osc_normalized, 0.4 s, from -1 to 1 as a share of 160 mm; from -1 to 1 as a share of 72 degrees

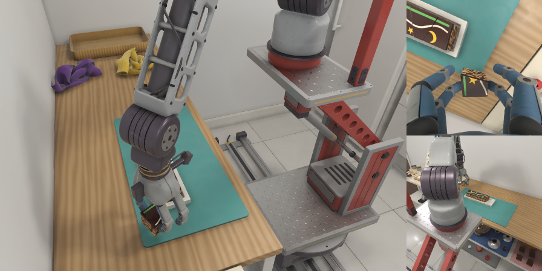R 699 311 88, 0 -11 -99, -43 90 -10, 70, tips 18 -43 147, 18 43 147, -18 31 147, -18 -30 147. Base. Camera 758 756 651, -27 -74 -62, -94 34 0

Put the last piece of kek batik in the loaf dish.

[-0.077, -0.551, 0.075, 0.028, -0.042, -0.451, -0.11, 0.000, 0.000, 0.000, 0.000, 0.000, 0.000, 0.000, 0.000, 0.000, 0.000, 0.000, 0.000, 0.000, 0.000, 0.000]
